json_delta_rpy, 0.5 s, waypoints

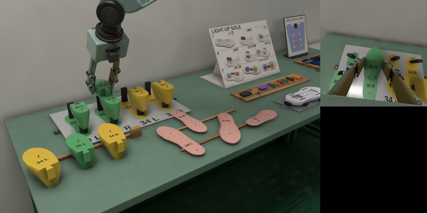R 635 -907 132, 0 -44 -90, -100 0 0, 67. Camera 1027 97 570, -49 -75 -45, -83 55 0

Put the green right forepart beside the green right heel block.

{"arm": {"position": {"x": -0.1, "y": -0.1, "z": -12.0}, "rotation": {"roll": -0.1, "pitch": 0.0, "yaw": 0.0}, "grip": 0.32}}
